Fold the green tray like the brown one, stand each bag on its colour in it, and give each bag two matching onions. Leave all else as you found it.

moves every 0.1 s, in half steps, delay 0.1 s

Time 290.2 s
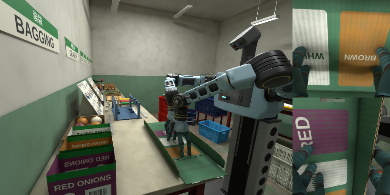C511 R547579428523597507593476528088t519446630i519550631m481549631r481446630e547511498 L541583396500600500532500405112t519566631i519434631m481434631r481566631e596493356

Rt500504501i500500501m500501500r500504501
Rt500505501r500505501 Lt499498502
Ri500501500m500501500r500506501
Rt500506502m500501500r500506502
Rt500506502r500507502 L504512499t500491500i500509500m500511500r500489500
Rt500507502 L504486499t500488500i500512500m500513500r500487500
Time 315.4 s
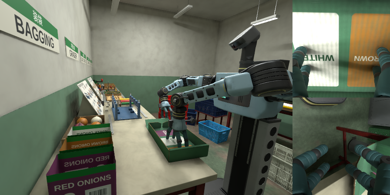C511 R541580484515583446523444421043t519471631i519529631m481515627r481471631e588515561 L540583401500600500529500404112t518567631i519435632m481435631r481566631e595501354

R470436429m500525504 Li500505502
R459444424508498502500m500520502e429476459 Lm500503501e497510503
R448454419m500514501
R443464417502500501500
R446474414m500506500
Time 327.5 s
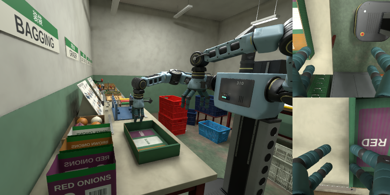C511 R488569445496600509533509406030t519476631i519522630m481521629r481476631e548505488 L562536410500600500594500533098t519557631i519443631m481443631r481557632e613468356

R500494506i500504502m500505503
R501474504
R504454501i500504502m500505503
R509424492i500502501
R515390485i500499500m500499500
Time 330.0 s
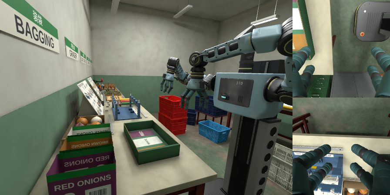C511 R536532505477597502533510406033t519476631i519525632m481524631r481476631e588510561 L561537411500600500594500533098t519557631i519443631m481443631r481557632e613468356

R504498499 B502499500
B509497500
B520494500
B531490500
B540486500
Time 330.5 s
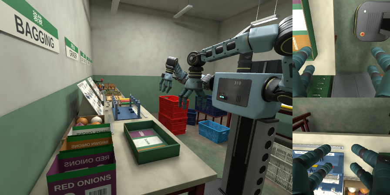C511 R532531505477597502533510406033t519476631i519525632m481524631r481476631e584510561 L557536411499600500594501533098t519557631i519443631m481443631r481557632e609468356

B547484499
B553482499
B557481500
B559481500
B559481500
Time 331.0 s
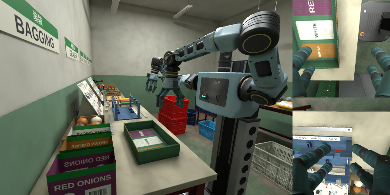C511 R503532505478597502533510406033t519476631i519525632m481524631r481476631e558510560 L528537410500600500594500533098t519557631i519443631m481443631r481557632e582468355

B557481499
B553482500
B546485499
B538488500
B529491500
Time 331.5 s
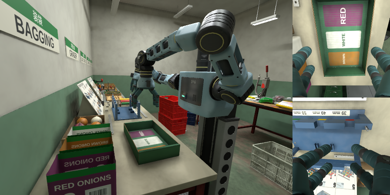C511 R473532505478597502533510406033t519476631i519525632m481524631r481476631e528510560 L498537410500600500594500533098t519557631i519443631m481443631r481557632e553468355

B519493500
B509497500
hold
hold
hold
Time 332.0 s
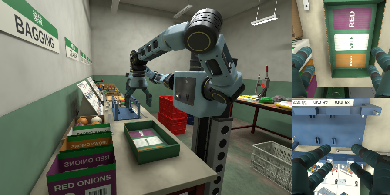C511 R467531504478597502533510406033t519476631i519525632m481524631r481476631e519510560 L492536410500600500594500533098t519557631i519443631m481443631r481557632e543467354

hold
hold
hold
hold
hold
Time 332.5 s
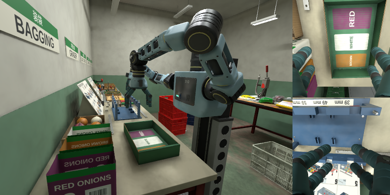C511 R467532504478597502533510406033t519476631i519525632m481524631r481476631e519510560 L491537410500600500594500533098t519557631i519443631m481443631r481557632e543468355

hold
hold
L493500479
L485500456
L471498421
L460498393
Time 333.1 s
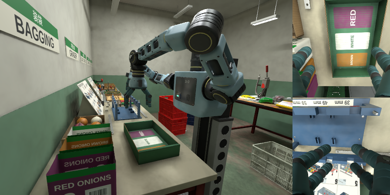C511 R467532504478597502533510406033t519476631i519525632m481524631r481476631e519510560 L490537408500600500594500533098t519557631i519443631m481443631r481557632e543468353

L450500369e513528454
L447500360e512528458
L444500355e508528465
L444500355e502530471
L442500352
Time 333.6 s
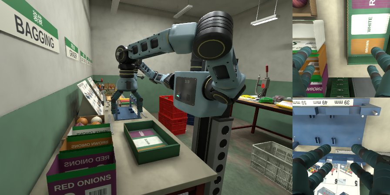C511 R467532504478597502533510406033t519476631i519525632m481524631r481476631e519510560 L479537381500600501594499533098t519557631i519443631m481443631r481557632e546475343

L442504352497500503500
L443518357496500507500
L447534360494500513500
L449548367491498516500
L453556374491498518500
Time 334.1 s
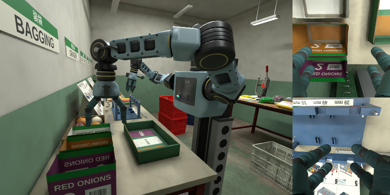C511 R467532504478597502533510406033t519476631i519525632m481524631r481476631e519510560 L468539355498600500594502533098t519557631i519443631m481443631r481557632e544481339

L461552395491498516500
L471540419494500515500
L483524451
hold
L498502491497500503500
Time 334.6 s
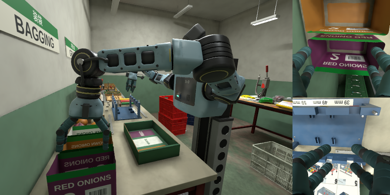C511 R467531504478597502533510406033t519476631i519525632m481524631r481476631e519510560 L459548335488599496594512533098t519557631i519443631m481443631r481557632e543489336

L501500498
hold
hold
L510516493500498500500
L516538488
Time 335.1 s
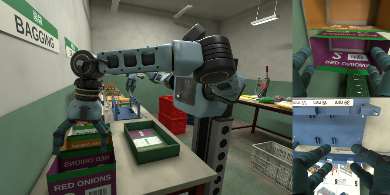C511 R467532504478597502533510406033t519476631i519525632m481524631r481476631e519510560 L459549334487599495593514533098t519557631i519443631m481443631r481557632e543489336

L516572486
L511594491
L507596496
L504582499
L504552501
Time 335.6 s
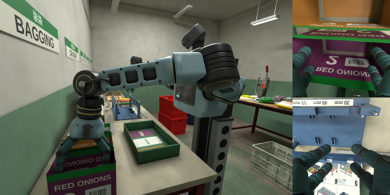C511 R467531504478597502533510406033t519476631i519525632m481524631r481476631e519510560 L461562332487599495593514534098t519557631i519443631m481443631r481557632e544495333

L504526501
hold
hold
hold
Lt500506500i500494500m500494500r500507500
Lt500518494i500482494m500482494r500519494
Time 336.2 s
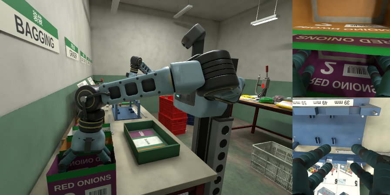C511 R467531504478597502533510406033t519476631i519525632m481524631r481476631e519510560 L461569332487599495593514534098t519557631i519443631m481443631r481557632e543498333

Lt500519493i500481493m500481493r500520492
Lr500514493
hold
hold
L502496501i500498499m500498499
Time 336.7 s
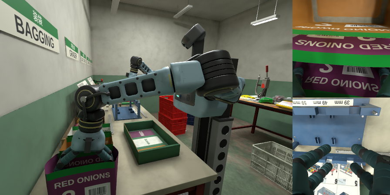C511 R467531504478597503533510406033t519476631i519525632m481524631r481476631e519510560 L461569332487599495593514534112t519577625i519424625m481424625r481577625e543498333

L502478501
L502452501
L510414503e512462503
L519382506e522448502
L532360511e535438500
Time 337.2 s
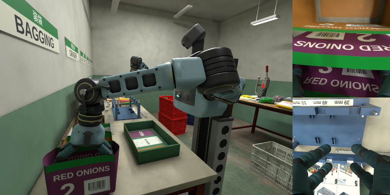C511 R467532504478597503533510406033t519476631i519525632m481524631r481476631e519510560 L461563332487599495593514534112t519577624i519423624m481423624r481577624e544495333

L546354521e542440498
L552374544e544446498
L554402572e539454501
L552442610501498498500e527462506
L550472639e513466512
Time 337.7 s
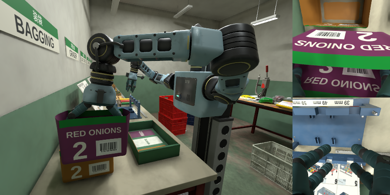C511 R467531504478597503533510406033t519476631i519525632m481524631r481476631e519510560 L469537338486599495593515534112t519578624i519423624m481422624r481577624e553483332

L548492659e503468520
L550500668e490466528
L550504673502498499500e481466536
L550504673e472464546
L550504673e466464555
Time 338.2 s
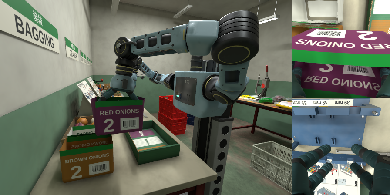C511 R467531504478597503533510406033t519476631i519525632m481524631r481476631e519510560 L478533368486599494593515535112t519578624i519423624m481422624r481577624e554476336

L550504673e458464565
L550504673e455464577
L549504670502498499500
L547504663
L544506650
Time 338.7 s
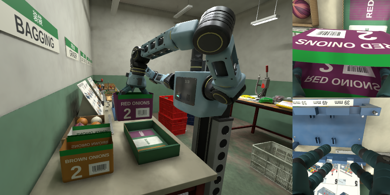C511 R467532504478597503533510406033t519476631i519525632m481524631r481476631e519510560 L488534403487599494592515536112t519578624i519423624m481422624r481577624e546468350

L538504627e468482582
L532504599
L522502562
L512502531502500501500
L505500510
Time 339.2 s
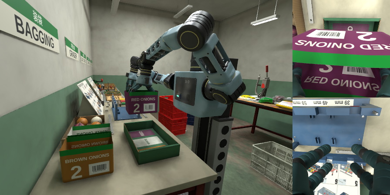C511 R467532504478597503533510406033t519476631i519525632m481524631r481476631e519510560 L495535427487599494592514536112t519578624i519423624m481422624r481577624e540464365

hold
hold
hold
hold
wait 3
L505524497
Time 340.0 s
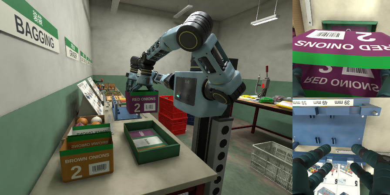C511 R467532504478597502533510406033t519476631i519525632m481524631r481476631e519510560 L495535428487599495592514536112t519578624i519423624m481422624r481577624e540464366

L503556497
L502598499
L502628499e462532518
L504634499e460534524
L504624499e464534525
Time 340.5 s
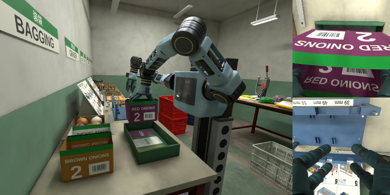C511 R467532504478597502533510406033t519476631i519525632m481524631r481476631e519510560 L495551428487599494592514537112t519578624i519423624m481422624r481577624e536468367

L504600499e469530522
L504576499
L504544499
L504522499
hold
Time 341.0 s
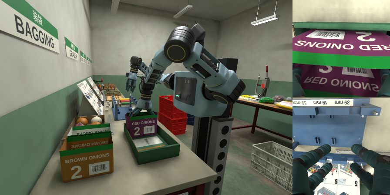C511 R467532504478597502533510406033t519476631i519525632m481524631r481476631e519510560 L495568428487599495592514536112t519578624i519423624m481422624r481577624e530473372

hold
hold
L501496498t500493504i500506504m500506504r500495504
L501494498t500487507i500512507m500512507r500489507
L501492498t500487506i500513506m500512506r500488506
L502488499t500489503i500513504m500512504r500487504
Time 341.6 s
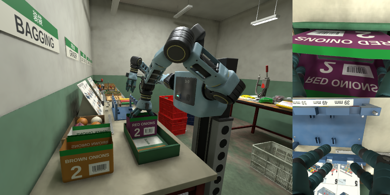C511 R467532504478597502533510406033t519476631i519525632m481524631r481476631e519510560 L495568428487599495592514536112t519569629i519430629m481429629r481571629e530474372

L502468499t500493501i500511502m500511502r500488502
L502442499t500495500i500506500m500507500r500494500
L502402499i500502500m500503500r500498500
L501372496t500496501i500505501m500505501r500495501e540462476
L488370484t500499500i500501500m500501500r500499500
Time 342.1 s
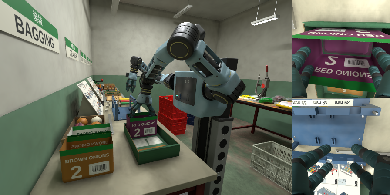C511 R467532504478597502533510406033t519476631i519525632m481524631r481476631e519510560 L495558428487599495592514536101t519558631i519441631m481441631r481559631e533471369

L468390466t500496501i500506501m500506501r500494501
L435434438500502500500t500493501i500510502m500511502r500489502
L403476410t500501499i500499499m500499499r500501499e494526463
L381506387500504500500t500503499m500496499r500504499e481542465
L369518375e473550469
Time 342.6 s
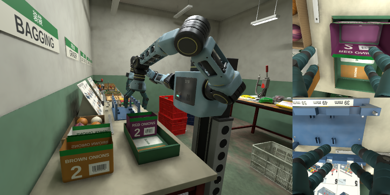C511 R467532504478597502533510406033t519476631i519525632m481524631r481476631e519510560 L484541418487599496592514536091t519555632i519447632m481447632r481553632e537469362

L367524370e467558478
L365526370498504501500e461564491
L368526373i500499500e455568506
L375524379e453570518
L394520397497502503500e457564525
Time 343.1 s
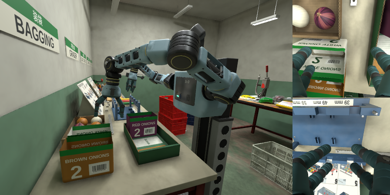C511 R467532504477597502533510406033t519476631i519525632m481524631r481476631e519510560 L456546393488599496593512533098t519557631i519443631m481443631r481557631e531481358

L421516421e462554531
L454510451499502504500
hold
hold
hold
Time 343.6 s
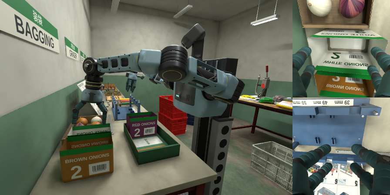C511 R467532504478597502533510406033t519476631i519525632m481524631r481476631e519510560 L443548381487599496594513532098t519557631i519442631m481443631r481557631e524490362

hold
L507518491500498500500
L513538483500496500500
L513570483
L510592488
L506596493e491538493
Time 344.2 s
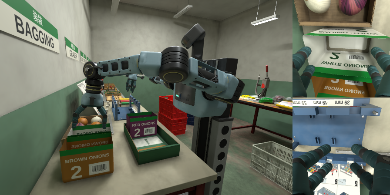C511 R467532504478597502533510406033t519476631i519525632m481524631r481476631e519510560 L444554379487599495593514534098t519557631i519442631m481443631r481557631e525492360

L505584497
L504554499
hold
hold
hold
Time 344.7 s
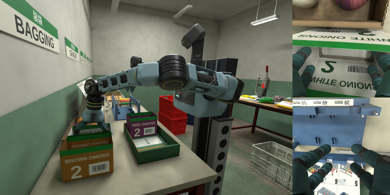C511 R467532504478597502533510406033t519476631i519525632m481524631r481476631e519510560 L444569378487599495593514534098t519557631i519442631m481443631r481557631e523498359

hold
Lt500512498i500489498m500488498r500512498
Lt500521493i500480493m500479493r500521493
hold
hold
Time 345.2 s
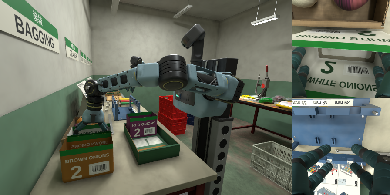C511 R467532504478597502533510406033t519476631i519525632m481524631r481476631e519510560 L444569378487599495593514534112t519572627i519430628m481430628r481570628e523498359

Lm500495497
hold
L502486501r500501499
L502466501
L506432502
L514396502
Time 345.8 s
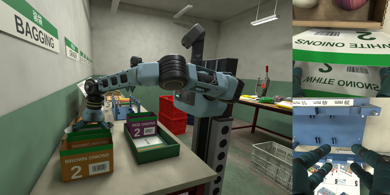C511 R467532504478597502533510406033t519476631i519525632m481524631r481476631e519510560 L444567379487599495593514534112t519578624i519423624m481423624r481577624e524497359

L527366508e528432496
L544352513e535420493
L566362525
L589390538500498500500
L614426551
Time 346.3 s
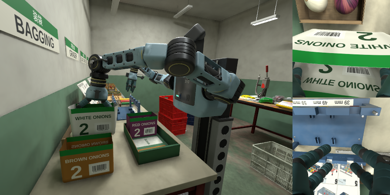C511 R467532504478597502533510406033t519476631i519525632m481524631r481476631e519510560 L451540381486599495593514534112t519578624i519423624m481422624r481577624e532481355

L638462562e572440460
L654488571501498498500e573446465
L663500576e568452472
L663506578501496496500e562460478
L658506574e554464486
